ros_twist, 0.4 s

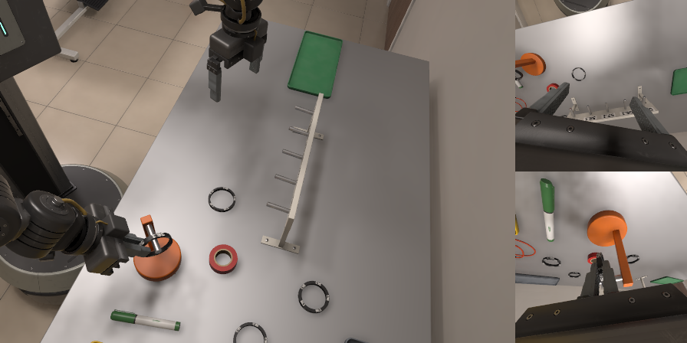R 618 -21 126, 28 50 -82, -91 41 -6, 8. L 551 312 287, 0 0 -100, 0 100 0, 110. Camera 916 -157 813, -29 50 -81, 77 63 11

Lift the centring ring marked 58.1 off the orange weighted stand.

right_twist: {linear: {x: 0.040, y: -0.034, z: 0.032}, angular: {x: 0.00, y: 0.00, z: 0.00}}
right_gripper: {position: 0.000}
left_twist: {linear: {x: 0.000, y: 0.000, z: 0.000}, angular: {x: 0.00, y: 0.00, z: 0.00}}
left_gripper: {position: 0.084}
